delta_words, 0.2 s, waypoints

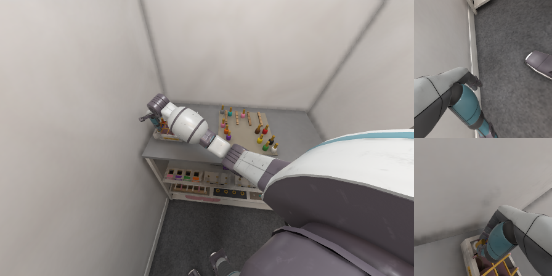R -311 606 627, 0 100 1, -61 -1 80, 3, tips 21 39 152, 24 70 155, 8 56 79. L -334 1268 -234, 4 84 -54, 37 -51 -78, 119, tips 22 14 152, 30 -130 154, 6 -130 154. Base. Head -32 49. Camera 1540, 0 75 66, 100 0 0

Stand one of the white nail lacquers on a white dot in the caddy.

R up 3 open 4t500496500i499505500m500500500 L right 0 tipaway 0i500500500m500500500 B500500500 E504500
